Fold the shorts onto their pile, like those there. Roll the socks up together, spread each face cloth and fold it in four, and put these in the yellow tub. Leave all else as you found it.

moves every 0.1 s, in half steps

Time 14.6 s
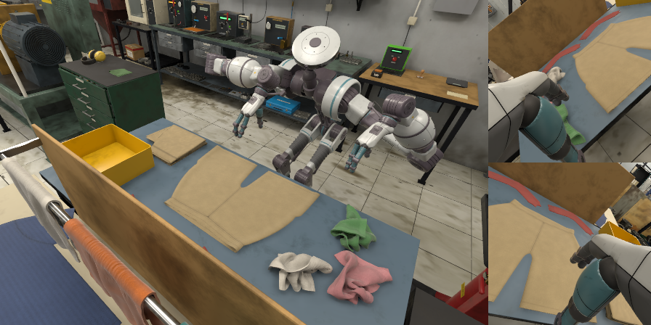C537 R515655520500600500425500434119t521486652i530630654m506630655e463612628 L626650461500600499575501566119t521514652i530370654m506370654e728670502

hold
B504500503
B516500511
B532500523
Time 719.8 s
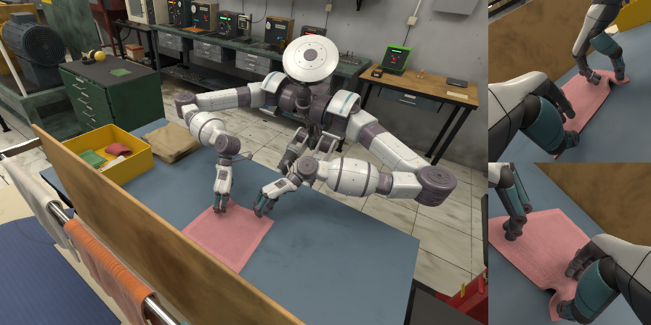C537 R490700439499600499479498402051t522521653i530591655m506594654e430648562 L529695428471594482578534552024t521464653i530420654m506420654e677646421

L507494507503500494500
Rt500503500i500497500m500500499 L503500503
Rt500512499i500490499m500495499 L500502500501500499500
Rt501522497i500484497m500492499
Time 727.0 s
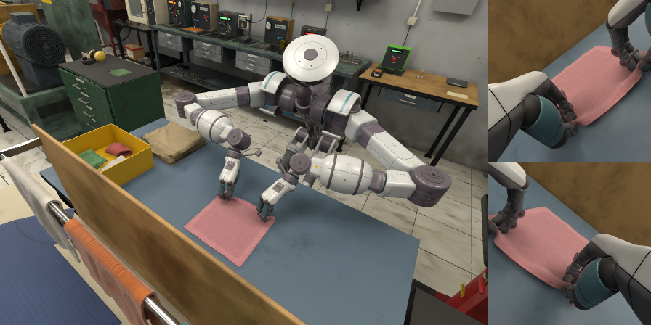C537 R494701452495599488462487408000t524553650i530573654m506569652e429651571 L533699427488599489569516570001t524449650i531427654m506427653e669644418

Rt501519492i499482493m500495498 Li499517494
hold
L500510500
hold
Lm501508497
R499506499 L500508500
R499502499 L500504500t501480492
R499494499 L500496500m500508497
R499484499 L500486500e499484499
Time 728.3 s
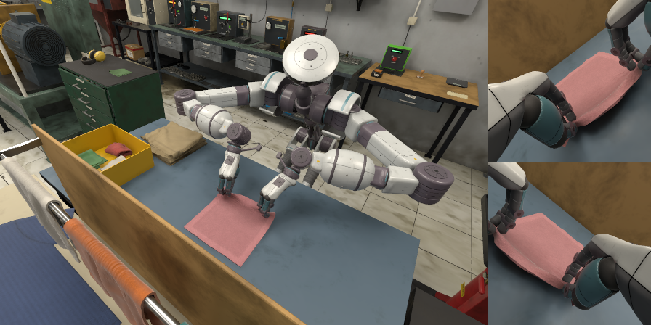C537 R493693451495599489462488408000t524553650i531573654m506568652e429646570 L532692426489599490569515570000t523449651i529428654m505429653e668640417

R493436487t501519492 L491438486m501508497
R493432485e500462489 L489430486e491466497
R490426482i498481493e501458487 L490426485e491462497
R490424482e503458486 L489424483e489464497
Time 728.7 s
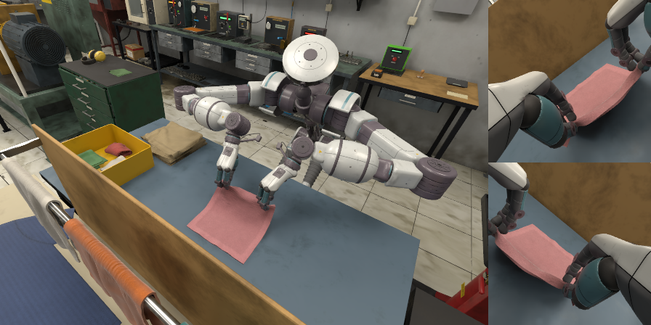C537 R491678448495599489462488408000t523553650i530573654m505568652e429639568 L530676423489599490569515570000t523449651i530428654m506429654e667634417

R490422479i499481493e503460486 L487424479e489468497
R487420476t502520492i500481493e504458484 L484420476e486466497
R486416475e506458483 L483416475e483464497
R486414475m501495498e507460482 L484416476e483464497
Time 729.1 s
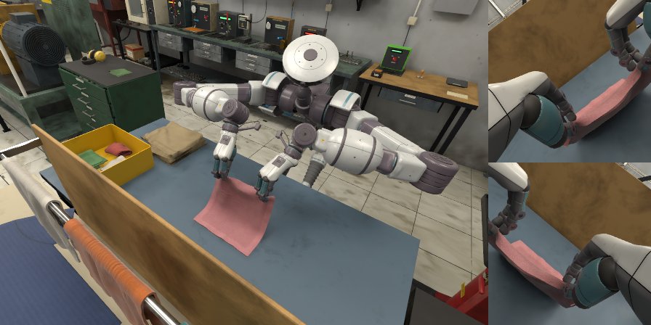C537 R489664444495599489462488408000t523553651i530573655m505568652e430631564 L527662419489599490569515570000t523449651i530428654m506430654e664627416

R487418476i499480492e507460484 L486418477e482466496
R488422477t501521491e507462484 L487420479e483468500
R490424482e507462487 L489426480e482470496
R490426485 L490428482e484468502
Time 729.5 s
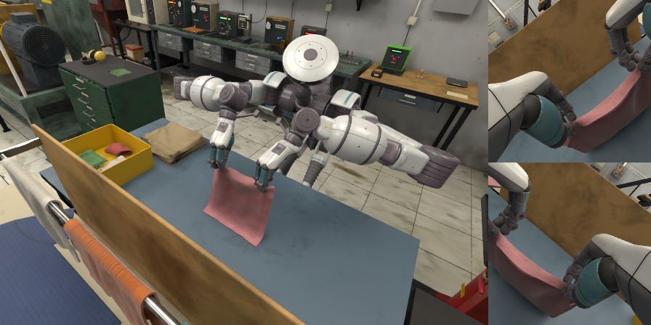C537 R487648439495599490462489408000t523553651i529573655m506568652e431623561 L525646415489599490569515570000t523449651i530428654m506430654e661621416

R491434486 L491434483
R493444487 L493444487
R493456490 L494456492
R496468493 L496470493
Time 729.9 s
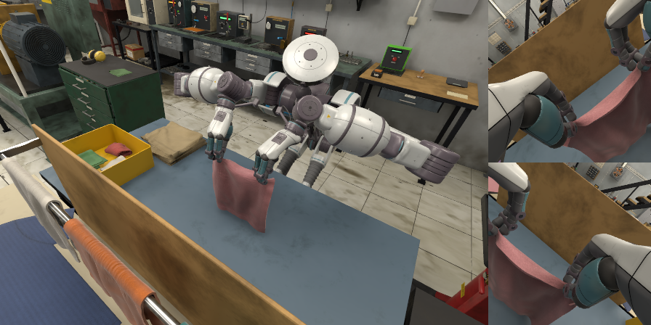C537 R485635437495599490462489408000t523553651i529573655m506568652e433618558 L523634412489599490569515570000t523449651i530428654m506430654e658616416

R499482496 L499482496
hold
L500498500
hold
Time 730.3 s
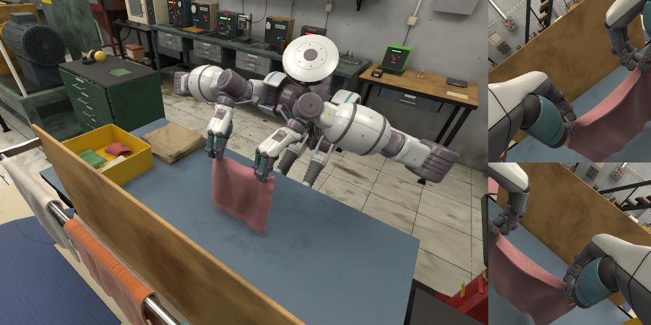C537 R485633436495599489462488408000t523553651i529573655m506568652e433617557 L523632411489599490569515570000t523449651i530428654m506430654e657615416

hold
hold
hold
hold
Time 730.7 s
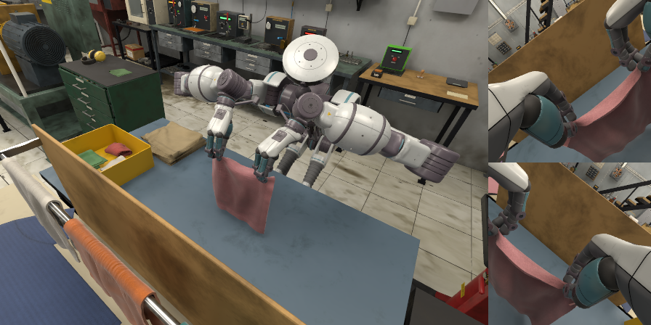C537 R485634436495599489462488408000t523553651i529573655m506568652e433617557 L523632411489599490569515570000t523449651i530428654m506430654e657615416

hold
hold
hold
hold
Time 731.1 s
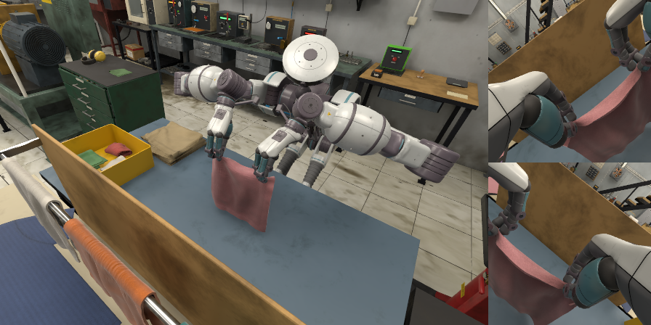C537 R485634436495599489462488408000t523553651i529573655m506568652e433617557 L523632411489599490569515570000t523449651i530428654m506430654e657615416

hold
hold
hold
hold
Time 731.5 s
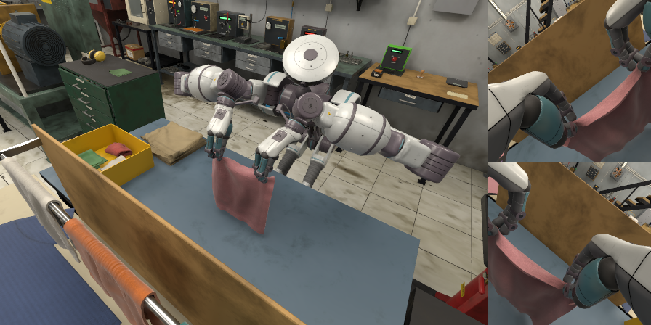C537 R485634436495599489462488408000t523553651i529573655m506568652e433617557 L523632411489599490569515570000t523449651i530428654m506430654e657615416

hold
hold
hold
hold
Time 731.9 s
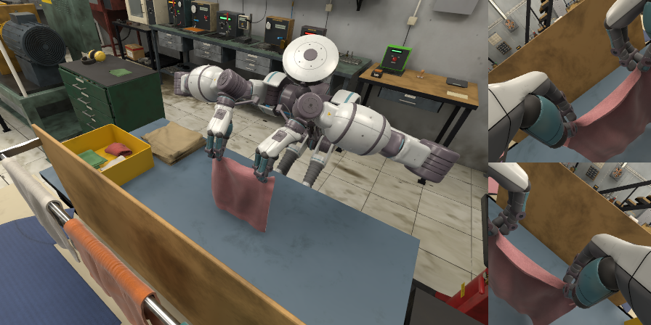C537 R485634436495599489462488408000t523553651i529573655m506568652e433617557 L523632411489599490569515570000t523449651i530428654m506430654e657615416

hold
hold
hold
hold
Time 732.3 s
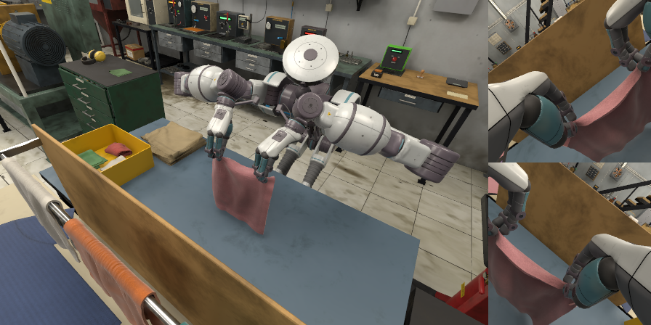C537 R485634436495599489462488408000t523553651i529573655m506568652e433617557 L523632411489599490569515570000t523449651i530428654m506430654e657615416

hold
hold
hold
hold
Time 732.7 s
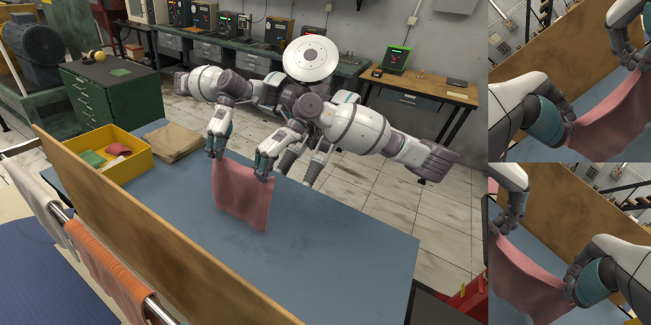C537 R485634436495599489462488408000t523553651i529573655m506568652e433617557 L523632411489599490569515570000t523449651i530428654m506430654e657615416

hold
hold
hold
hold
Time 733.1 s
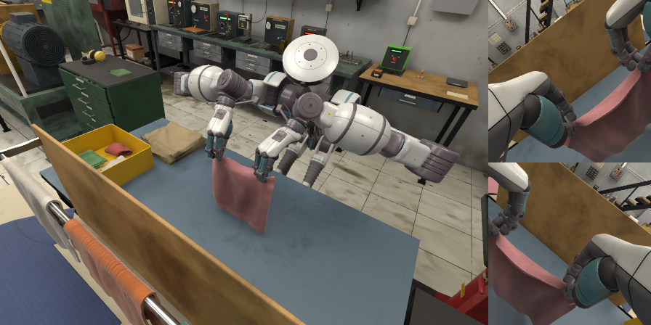C537 R485634436495599489462488408000t523553651i529573655m506568652e433617557 L523632411489599490569515570000t523449651i530428654m506430654e657615416

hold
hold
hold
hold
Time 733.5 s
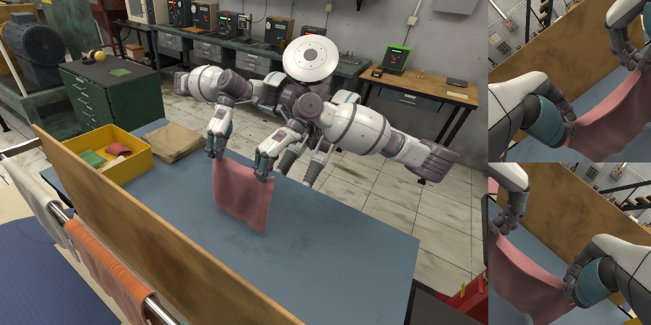C537 R485634436495599489462488408000t523553651i529573655m506568652e433617557 L523632411489599490569515570000t523449651i530428654m506430654e657615416

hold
R499508499 L499508499
R496516496 L497518494
R490528487 L491528486
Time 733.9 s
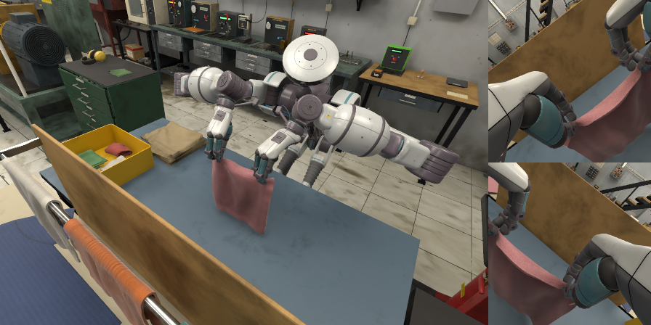C537 R484636436495599489462488408000t523553651i529573655m506568652e433618557 L523634411489599490569515570000t523449651i530428654m506430654e657616416

R483532472e499514496 L483534472
R467536445e505516477 L467536445
R451536421e508518469 L453538423e466514489
R446544410e512524459 L446542410e460514489
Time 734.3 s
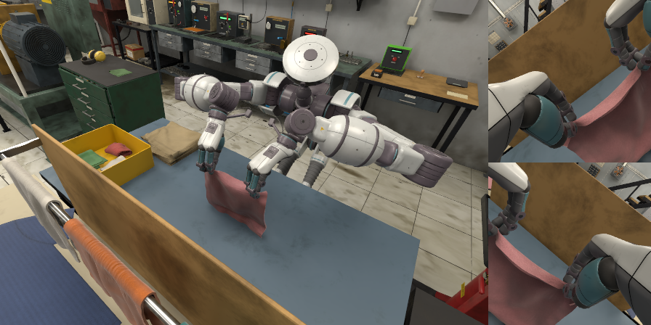C537 R479642427495599490462489408000t523553651i529573655m506568652e434621553 L517641402489599490569515570000t523449651i530428654m506430654e653619414

R446546410497500500500e514526457 L446544410
R453552423e512530462 L453552423
R457560432e510534470 L460560432
R464566442e510534473 L466566444
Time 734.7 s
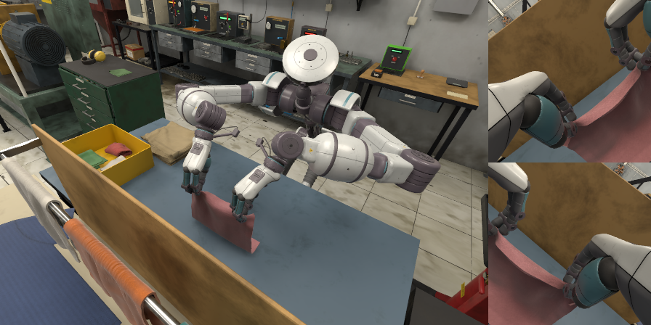C537 R468654409496599490462489408000t523553651i529573655m506568652e437626545 L506652384490599490569514571000t523449651i530428654m506430654e645623413

R470570451e508536477 L471572452
R477570463e506536483 L477572463
R484568473e504534487 L483568472
R489556483 L490556482
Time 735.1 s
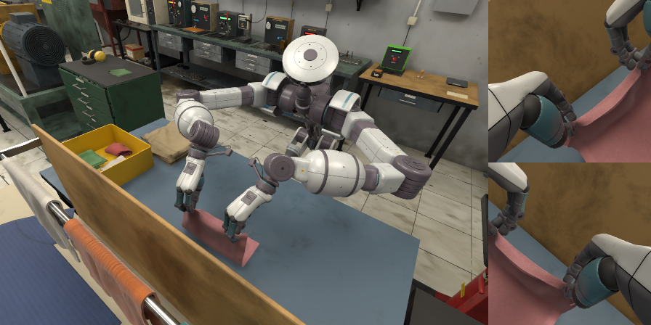C537 R464668402495599490462489408000t523553651i529573655m506568652e438633541 L501666377490599490569514571000t523449651i530428654m506430654e640629412

R493544490 L494544489
R497530494 L497530494
R497520497 L497520497
R499512499 L499510499
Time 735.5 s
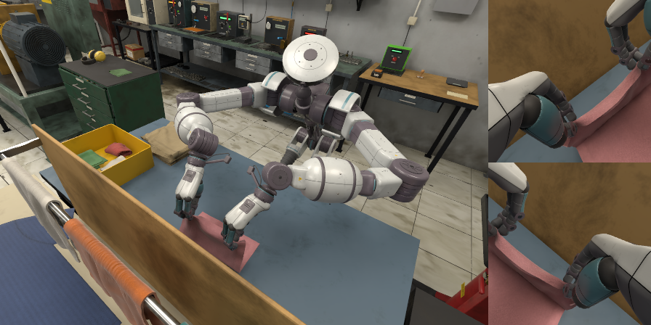C537 R463673401495599489462488408000t523553651i529573655m506568652e438637541 L501672376489599490569515571000t523449651i530428654m506430654e640633412

L500504500
hold
hold
hold
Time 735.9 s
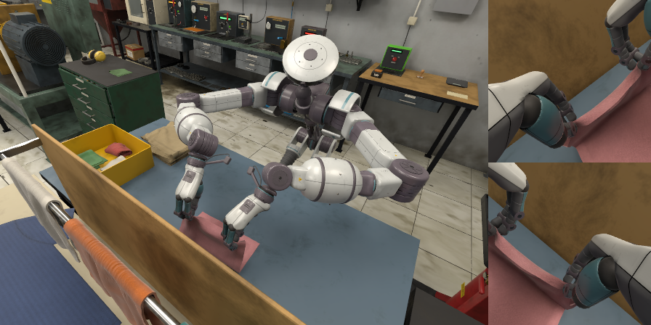C537 R463674401495599489462488408000t523553651i529573655m506568652e438637541 L501672376489599490569515570000t523449651i530428654m506430654e640633411

R506504508 L506504511
R511510520 L513510521
R519518532 L520518531
R522524538e487508527 L524524535e528506503
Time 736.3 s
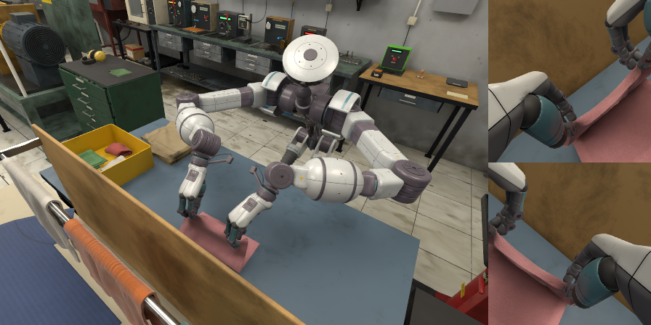C537 R465676405495599488462487408000t523553651i529573655m506568652e437639543 L504675380489599490569515571000t523449651i530428654m506430654e643634412

R524534541e488510530 L526534539e528508503
R523542542 L526542539e530512504
R522548538 L523550537
R520552534 L520550531
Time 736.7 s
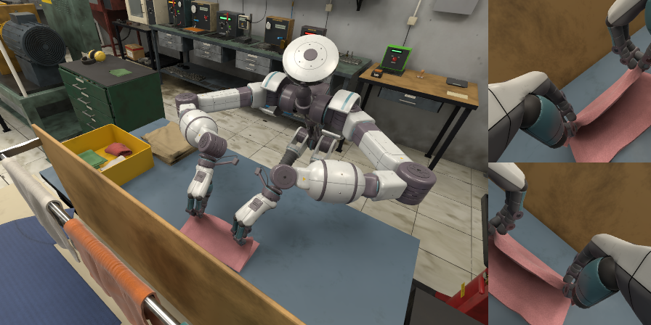C537 R469683412495599488462487408000t523553651i529573655m506568652e434642549 L508682387489599489569516570000t523449651i530428654m506430654e649637412

R516550527 L519550527
R516550524503500500500 L516548524
R510540518 L510540518
R507532513e497510509 L506530511
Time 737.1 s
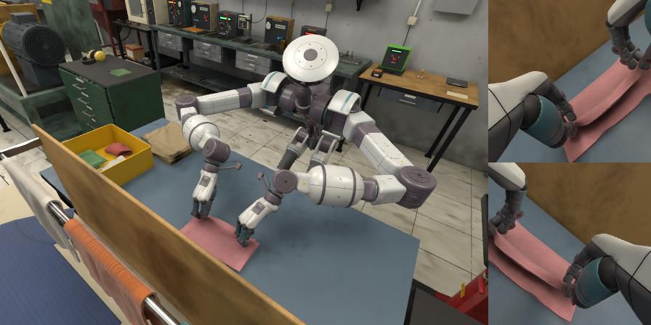C537 R473693417495599489462488408000t523553651i529573655m506568652e434647552 L511691392489599490569515571000t523449651i530428654m506430654e652642413

R501520507e499500504 L503520506
R501510501e499502504 L501512504
R500504500e501502499 L501504501
hold
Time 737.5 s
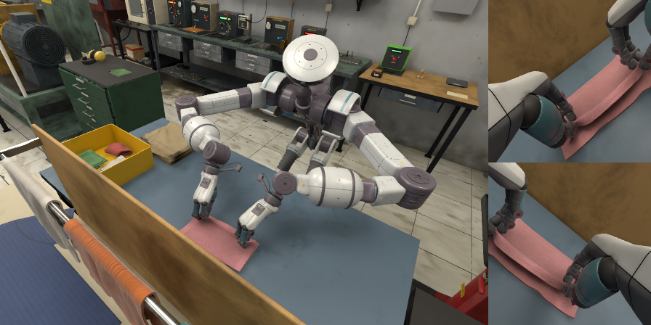C537 R473696418495599489462488408000t523553651i529573655m506568652e433648553 L512694393489599490569515570000t523449651i530428654m506430654e652643413

R500500500
hold
L500500500
R500500500 L500502500
R501502501 L501504501
R500506503 L503506503
R501508504 L504508504
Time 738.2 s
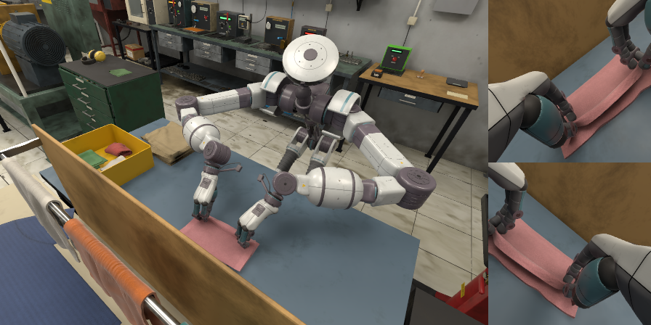C537 R473696418495599489462488408000t523553651i529573655m506568652e433648553 L512695393489599490569515571000t523449651i530428654m506430654e652643413

R501508504 L504508504
R503508506 L503508503
R501508504 L503506503
L503506503
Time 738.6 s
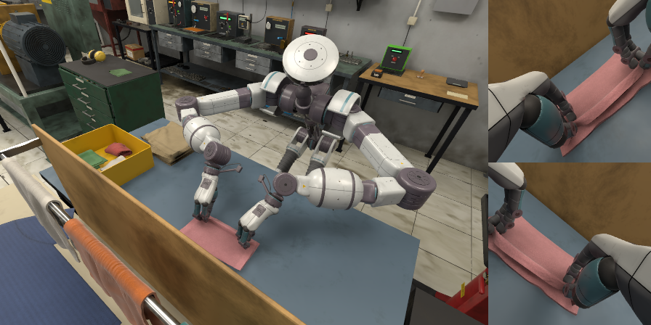C537 R473698419495599489462488408000t523553651i529573655m506568652e433649554 L512696394489599490569515570000t523449651i530428654m506430654e653644413

R501504501t501518492i500481493m500495498 L503504503t501481493i500517494m500507497
R501502504t500507497i500489496m500499500 L503502503t500491498i500510497m500503499
R503500506t499493501i501498499m500505501 L504500504t498506501i500499499m500496500e503492500
R501498507t498487502i500503500m500508502 L504500504t498510502i499496500m500494501
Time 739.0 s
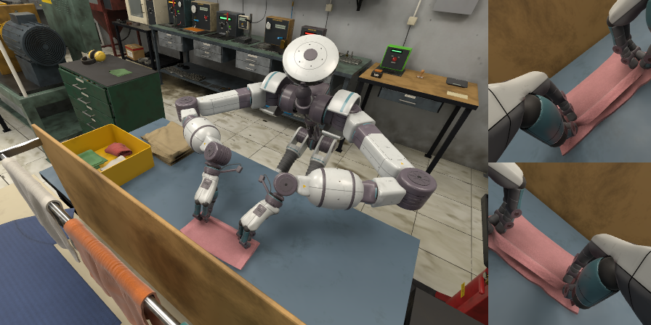C537 R474698420495599489462488408000t523551651i530573655m506569653e433649555 L513697394489599490569515571002t523450652i530428654m506429654e654644414

R503498506i500502500 L504500504t497510502i499497500m500496501
R501500507t499489502i500506501m500506501 L504498504t499510501i500494501m500495501
R503500506t500496501i500503500m500503500 L504498504t500505500i500497500m500497500
R501500507t500495500i500505500m500505500 L503498506t500505500i500495500m500495500
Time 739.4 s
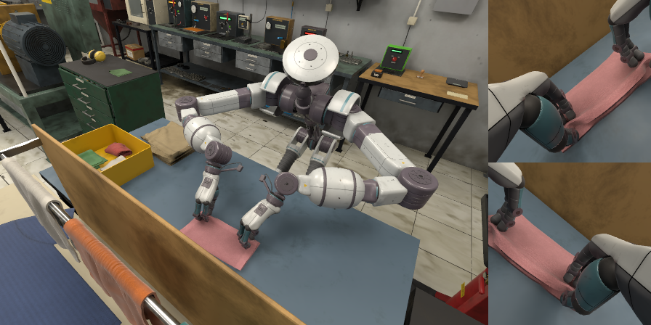C537 R474698421495599489462488408019t521538654i530577655m506577654e433650555 L514697395489599490569515571019t521462653i530422655m506422655e655643414

R503498506t500499500i500502500m500502500 L503498506t500501500i500499500m500499500
R503500506t500496500i500504500m500504500 L504500504t500504500i500496500m500496500
R503500506t500498500i500502500m500502500 L504500504t500503500
R503500506t500495500i500505500m500505500 L504500504t500506500i500494500m500494500
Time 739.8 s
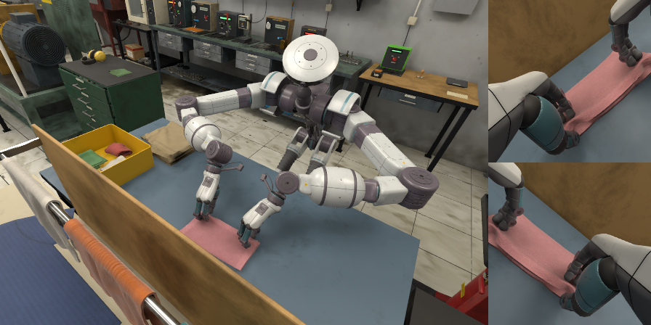C537 R475698422495599489462488408027t521535653i530581655m505582654e433650556 L515697396489599490569515570027t521466653i530418654m506418655e655643414

R501498504t500495500i500505500m500505500 L504498504
hold
hold
hold
hold
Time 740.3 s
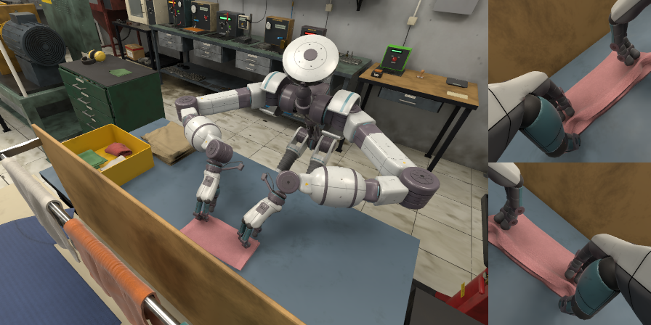C537 R475698423495599489462488408036t521530653i530586655m505586654e432650556 L515697397489599490569515571035t521470653i530414655m506414655e656643414

R500486500 L500488500
R500472500 L500474500
R500460500e497476500 L500464500
R501464501500498500500e499476499 L501468501
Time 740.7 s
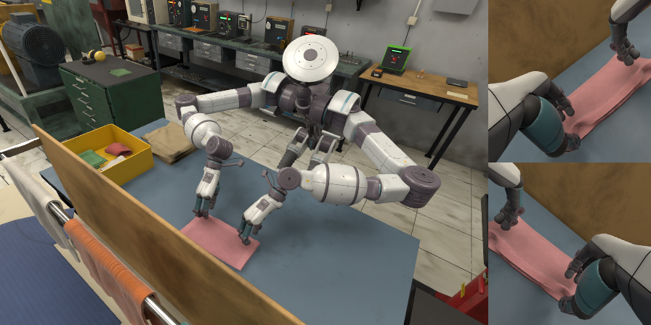C537 R475692423495599489462488408036t521530653i530586655m505586654e432647556 L515691397489599490569515570035t521470653i530414655m506414655e656642414

R501470499501494499500t501498500i500502500m500501500e500480497 L504476501
R503480494503490500500t501499500i500501500e500486497 L507484501
R503486491506482500500t500497500i500502500m500502500 L511488503
R506488489507476499500t500499500i500501500m500501500 L516490504
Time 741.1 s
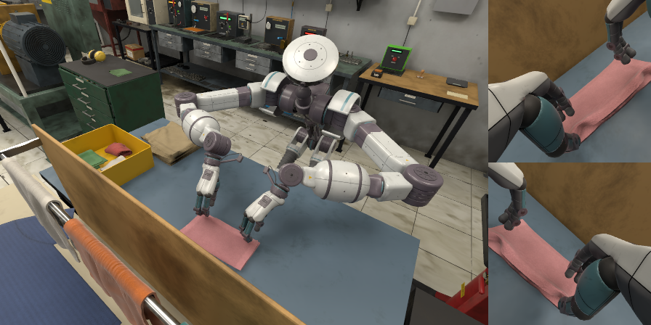C537 R475688422496600492471491405040t521528653i530588655m505588655e432644556 L517688397489599490569515570035t521470653i530414655m506414655e657640414

R507488487508470497500t500497500i500503500m500503500 L520490505
R508490486510466499500t500499500i500501500m500501500 L523492505
R508492486510464499500t500497500i500503500m500503500 L526494508
R510494484510462499500t500499500i500501500m500501500e507488482 L527496507
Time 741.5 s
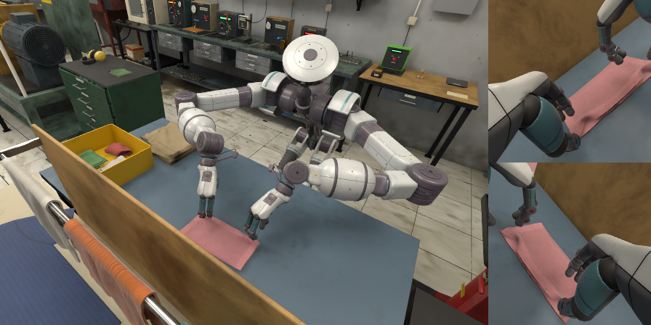C537 R477687419498600498494498400045t521526653i530591655m505591655e433642553 L522687398489599489569515570035t521470653i530414655m506414655e662640415

R511494483508462497500t500497500i500503500m500503500e508490477 L527496507
R511494483507462499500t500499500i500501500m500501500 L527496507
R511498483506464500500t500497500i500503500m500503500 L526498505e528492508
R511498483504464499500t500499500i500501500m500501500 L523498505
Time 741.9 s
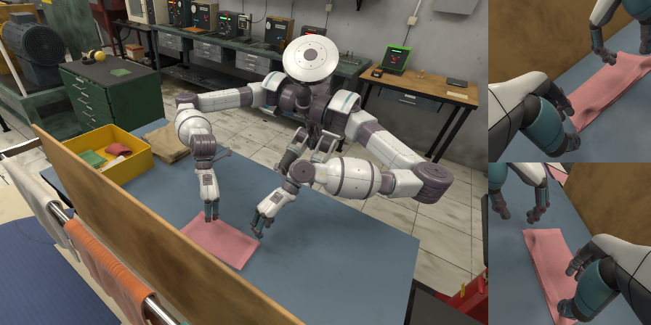C537 R479686417499600502517503402048t521524653i530593655m505593655e435641548 L526686399489599490569515570035t521470653i530414655m506414655e667639417

R511498483501468499500t500497500i500502500m500502500 L521496504
R511502486501470499500t500499500i500501500 L521498504501502499500t500501500i500499500m500499500
R513502484500472500500t500497500i500502500m500502500 L518496501
R510500484500470500500t500499500i500501500 L518496501503504497500
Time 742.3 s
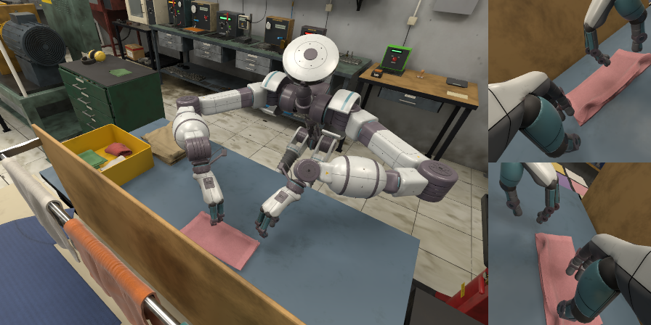C537 R482686413498600503540503409053t521521653i530595655m505595655e437643543 L531685400489599490570515570037t521470653i530413655m505413655e671638418

R511500483501470499500t500497500i500502500m501502500 L517498503503506497500
R511500483500470497500t501499500i500501500m501501500 L517498503504508496500
R515502481499470499500t501498500i500502500m500502500e515504470 L518498501504508496500
R515504481499470499500i500501500m500501500e517506469 L518496501504508496500t500501500i500499500m500499500
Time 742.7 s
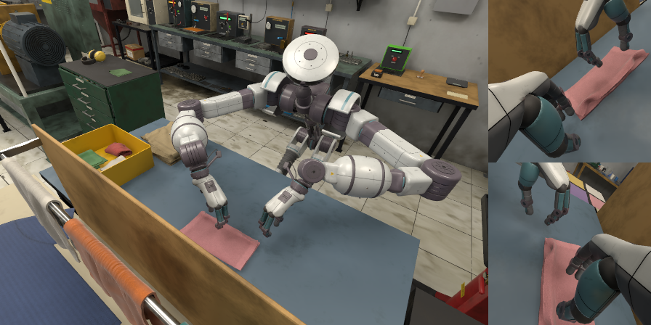C537 R485686410499600502559503420057t522520653i530597655m506597655e440645537 L535685401492599493574511566037t521471653i530413655m505413655e675638419

R515502481499470499500t500497500i500502500m500502500 L518498501506510494500
R514502480499470499500t500499500i500501500m500501500 L517496500506512494500
R514502480499470499500t500498500i500502500m500502500 L516498498507512493500
R515504481499470499500m500501500 L516500498506512491500
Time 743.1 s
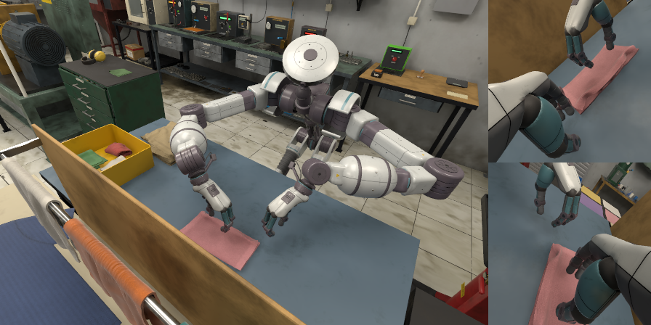C537 R488686406500600501575501434061t521518653i530598655m506599655e445647530 L538684401496600497579505561039t521471653i530412655m505412655e677637421

R515504481497472497500t500498500i500502500m500502500 L516500498504512493500e510488504
R511504483497476497500 L511500500504510496500t501501500
R508502489499482499500 L508498500504506496500
R506504491499488499500 L506500500503504497500
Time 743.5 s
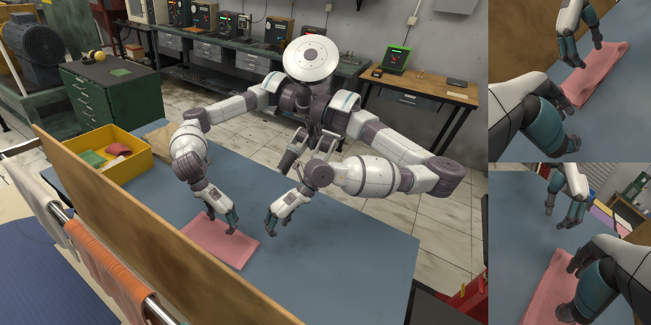C537 R490687403501600500584499447063t521516653i530600655m506600655e449649524 L541685401499600500583501556039t522472653i530412655m505412655e678635421

hold
L501500499
hold
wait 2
R499512499
